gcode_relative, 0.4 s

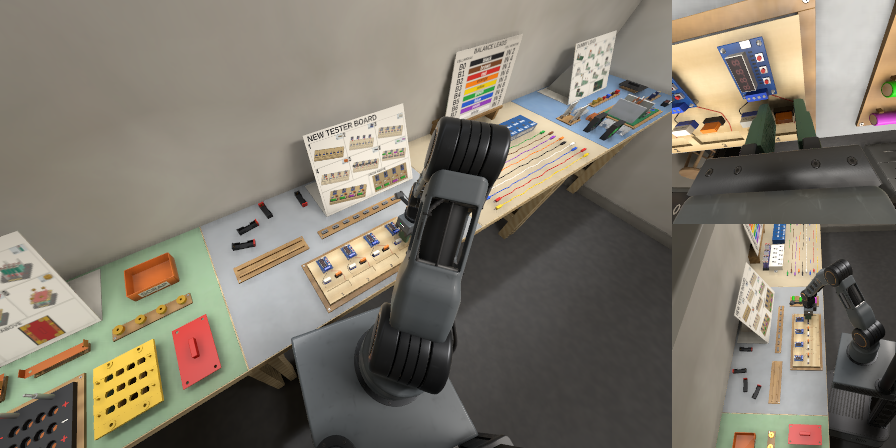R 396 -247 42, 1 0 -100, 21 -98 0, 26. Base. Head -19 53. Camera 10 142 746, 57 -20 -80, -32 -95 0

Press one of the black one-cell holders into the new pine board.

G91 G1 X0.4 Y1.5 Z10.2 A0.0 B0.0 C0.0 S29.2
